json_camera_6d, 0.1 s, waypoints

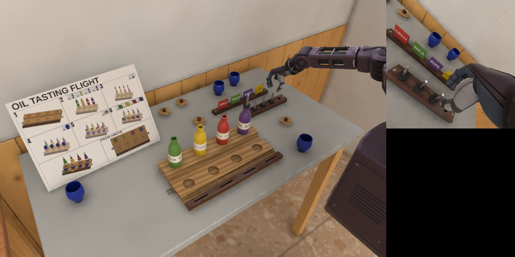R 344 -175 1203, 0 75 66, -55 -55 63, 31, tips 13 18 104, 20 61 105, 5 61 105, -8 34 55, -18 33 50. Base. Camera 766, 0 -75 -66
{"arm": {"position": [0.344, -0.175, 1.203], "rotation": [-0.836, 0.361, -0.414, -0.549, -0.550, 0.629], "gripper": 0.031, "thumb": [0.013, 0.018, 0.104], "index": [0.020, 0.061, 0.105], "middle": [0.005, 0.061, 0.105], "ring": [-0.008, 0.034, 0.055], "little": [-0.018, 0.033, 0.050]}, "base": [0.000, 0.000, 0.000]}

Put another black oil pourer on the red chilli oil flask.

{"arm": {"position": [0.346, -0.166, 1.215], "rotation": [-0.832, 0.364, -0.418, -0.554, -0.550, 0.624], "gripper": 0.030, "thumb": [0.013, 0.018, 0.104], "index": [0.020, 0.061, 0.105], "middle": [0.005, 0.061, 0.106], "ring": [-0.008, 0.034, 0.055], "little": [-0.018, 0.033, 0.050]}, "base": [0.000, 0.000, 0.000]}
